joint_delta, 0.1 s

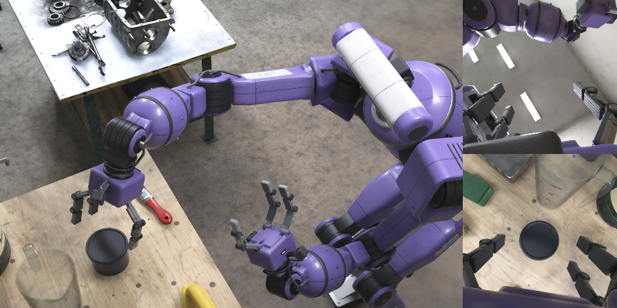R joints 126 45 -50 53 -106 92 7, 844 -69 101, 35 17 -92, 45 -89 1, 128. L joints 49 -10 15 111 -47 63 -90, 530 30 133, 12 -42 90, 93 36 4, 128. Torso joints 254. Camera 992 798 1335, -30 -58 -76, -88 47 0

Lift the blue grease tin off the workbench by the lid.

R479496498502497476501483
